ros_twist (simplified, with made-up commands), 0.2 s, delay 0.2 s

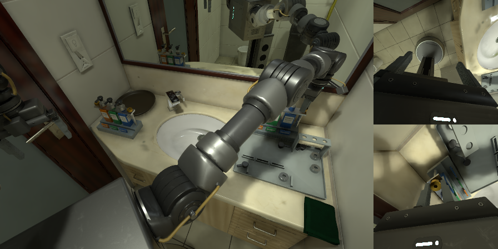R 139 -921 160, 0 0 -100, -19 98 0, 25. L 386 -23 343, 0 0 -100, 0 -100 0, 110. Base. Camera -101 -212 690, 62 -33 -71, -54 -84 -9

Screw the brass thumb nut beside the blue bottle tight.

right_twist: {linear: {x: -0.004, y: -0.002, z: 0.005}, angular: {x: 0.00, y: 0.00, z: 1.09}}
right_gripper: {position: 0.040}
left_twist: {linear: {x: 0.000, y: 0.000, z: 0.000}, angular: {x: 0.00, y: 0.00, z: 0.00}}
left_gripper: {position: 0.110}
cmd_vel: {linear: {x: 0.000, y: 0.000}, angular: {z: 0.00}}
